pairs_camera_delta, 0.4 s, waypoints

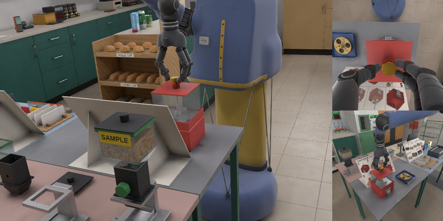R 31 -130 1369, 8 93 37, 87 11 -47, 35, tips 0 -29 176, 15 29 178, -15 29 178. Base. Camera 654, -9 -93 -36

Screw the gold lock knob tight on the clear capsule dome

position x=-1 y=-31 z=-8 rotation rx=-2.9 ry=-3.4 rz=+0.2 grip=+25 thumb thumb_x=+0 thumb_y=-15 thumb_z=+0 index index_x=+0 index_y=+14 index_z=+0 middle middle_x=+0 middle_y=+14 middle_z=+0 | base forward=+0 left=+0 turn_left=+0.0
